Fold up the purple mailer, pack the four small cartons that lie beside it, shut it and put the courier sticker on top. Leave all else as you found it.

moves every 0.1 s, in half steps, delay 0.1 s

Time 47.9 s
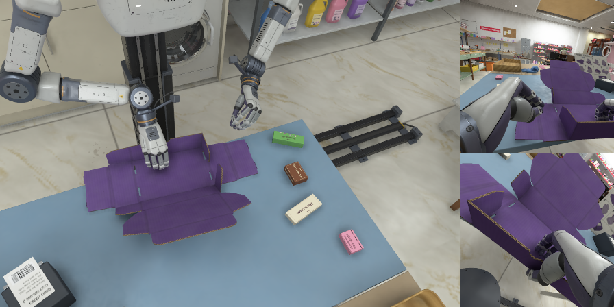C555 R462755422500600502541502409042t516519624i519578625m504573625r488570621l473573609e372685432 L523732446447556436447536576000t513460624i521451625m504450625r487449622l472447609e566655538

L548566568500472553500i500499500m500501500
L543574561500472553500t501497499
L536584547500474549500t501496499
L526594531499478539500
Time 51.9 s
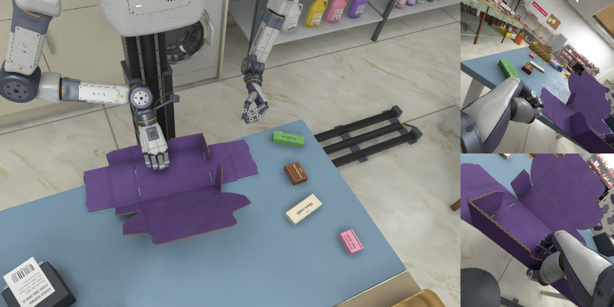C555 R463755422500600502541502409042t516519624i519578625m504573625r488570621l473573609e372685432 L534742463445527421418500557000t513461624i521452625m504450626r487449622l472447609e560660539

L509474418518506466500t501502500i501492501m500495500r500495500l500495500
L509490388522508456500t501506500i501489501m500493500r500492500l500493500
L508492387526508453500t501505500i501490500m500494500r500494500
L505492394524508455500t501506500i500493498m500493500r500494500l500494500
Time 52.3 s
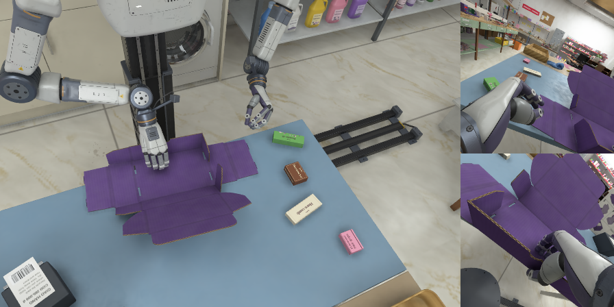C555 R463755422500600502541502409042t516519624i519578625m504573625r488570621l473573609e372685432 L536737447451549427421512561004t514464624i522445626m504444625r487443622l472441609e566654539

L504494405523508458500i499495499e469536496
L504494411520506461500t500504500i499494500m500495500r500495500l500495500e480540480
L505494407520506461500t500503500e505538449
L505496407522506460500t501504500i500496500m500496500r500496500l500496500e525534427
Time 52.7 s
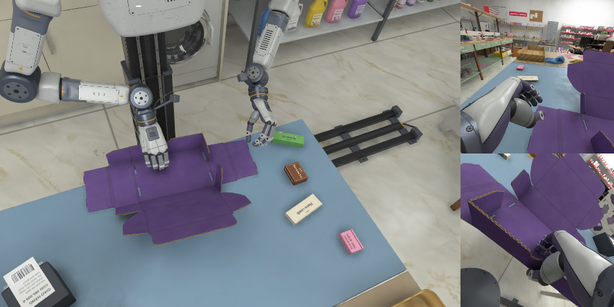C555 R462755422500600502541502409042t516519624i519578625m504573625r488570621l473573609e372685432 L537736428465571439430524567016t514469624i521437625m504438625r487437622l472435609e561661538

L505498401525508457500r500497500l500497500e527536410
L504502397526508455500t501503500i500497500m500496500r500497500l500496500
L502512406523508458500
L502526423520506465500
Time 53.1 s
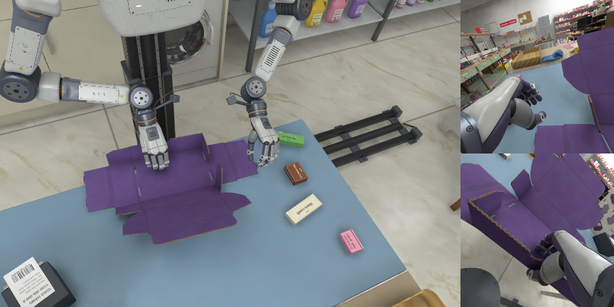C555 R463755422500600502541502409042t516519624i519578625m504573625r488570621l473573609e372685432 L539736408486587453441531575024t515473624i521434625m504434625r487433622l472431609e565669521

L503538454512504479500r500499500
L501544480506502492500
L501548497
L502548499
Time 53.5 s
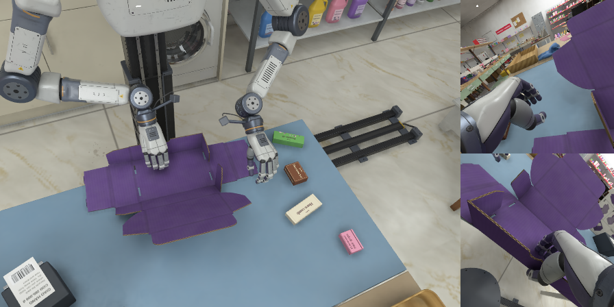C555 R463755422500600502541502409042t516519624i519578625m504573625r488570621l473573609e372685432 L539744401497591459447533578026t515473624i521433625m504433625r487432622l472430609e563675509

L502548499
L502544499
L500528500
hold
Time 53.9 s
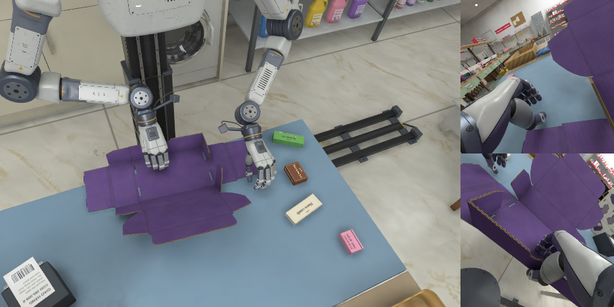C555 R463755422500600502541502409042t516519624i519578625m504573625r488570621l473573609e372685432 L539753401496591459447533578026t515473624i521433625m504433625r487432622l472430609e559679507

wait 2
R495520510t499501500i501500501r500501500l500501500
R494520513t499498500i501501501m500505501r500505500l500505500
R493520515t499492500i502505500m500509500r500512500l500509500
R493520517t500493500i502502500m500507500r500510500l500510500
